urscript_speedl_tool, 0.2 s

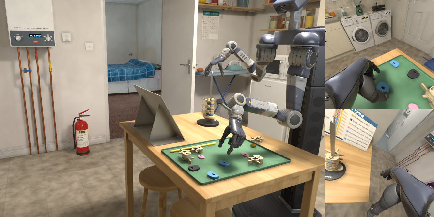R 380 237 1938, 0 100 0, -100 0 -5, 96, tips 15 -12 123, 21 106 124, 4 106 125, -13 107 122, -28 104 102. L 279 452 1094, -45 88 -14, -28 1 96, 41, tips 15 -9 125, 15 -84 125, 6 -44 74, -10 -40 66, -21 -39 60. Base. Camera 1275, 0 25 97, 100 -1 0

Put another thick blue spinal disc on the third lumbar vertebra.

speedl(in_tool([0.000, 0.000, 0.000, 0.00, 0.00, 0.00]), a=5) # right
rq_move(0) # right
set_thumb([0.000, 0.000, 0.000]) # right
set_index([0.000, 0.000, 0.000]) # right
set_middle([0.000, 0.000, 0.000]) # right
set_ring([0.000, 0.000, 0.000]) # right
set_little([0.000, 0.000, 0.000]) # right
speedl(in_tool([-0.015, 0.004, 0.019, 0.50, -0.01, -0.91]), a=5) # left
rq_move(147) # left
set_thumb([0.000, 0.000, 0.000]) # left
set_index([0.000, 0.000, 0.000]) # left
set_middle([0.000, 0.000, 0.000]) # left
set_ring([0.000, 0.000, 0.000]) # left
set_little([0.000, 0.000, 0.000]) # left
set_base([0.000, 0.000, 0.00])
